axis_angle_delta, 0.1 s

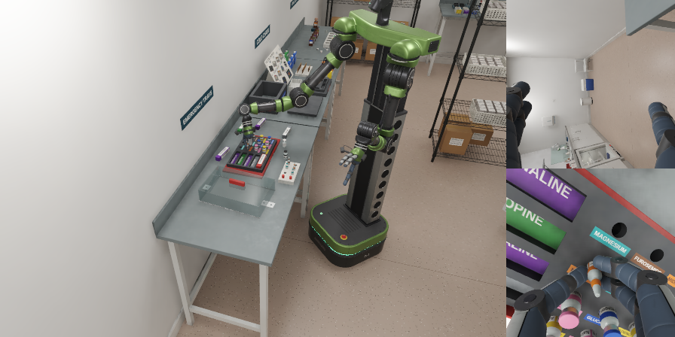R 649 -329 55, -1 -5 -100, -13 -99 5, 4, tips 0 -10 145, 12 11 146, -12 11 146. L 528 430 318, 86 40 -33, -31 -11 -94, 126, tips 0 75 145, 12 -74 147, -12 -74 147. Base. Camera 1481 1421 1364, -35 -71 -61, -89 45 -2

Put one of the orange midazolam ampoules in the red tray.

right position: -0.1 -0.1 0.1; gripper: 0.0; thumb: 0.0 0.5 -0.2; index: 0.0 -0.5 -0.2; middle: 0.0 -0.6 -0.2
left position: 0.0 0.0 0.0
base: 0.0 0.0 0.0
